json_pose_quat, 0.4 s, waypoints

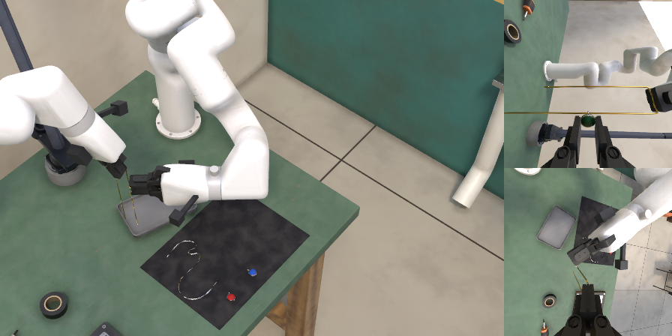R 341 -22 1209, 23 27 -94, 90 30 31, 0. L 340 31 1099, -64 -77 0, 1 -1 100, 19. Camera 1292 -477 2478, -47 41 -78, 66 75 0
{"right": {"position": [0.341, -0.022, 1.209], "rotation": [0.016, 0.564, 0.806, 0.179], "gripper": 0.000}, "left": {"position": [0.340, 0.031, 1.099], "rotation": [0.663, 0.666, -0.239, -0.245], "gripper": 0.019}}

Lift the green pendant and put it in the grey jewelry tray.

{"right": {"position": [0.341, -0.022, 1.204], "rotation": [0.016, 0.564, 0.806, 0.180]}, "left": {"gripper": 0.013}}
